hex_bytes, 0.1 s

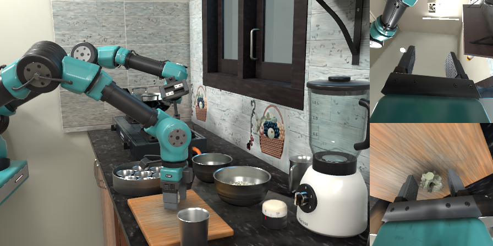R -36 429 1004, 0 100 0, 29 0 96, 67. L -38 146 1265, 7 -19 -98, 96 -26 11, 66. Camera 465, 0 20 98, 100 2 0

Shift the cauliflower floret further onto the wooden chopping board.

8017FD80780080080051D8008008008008008004B4
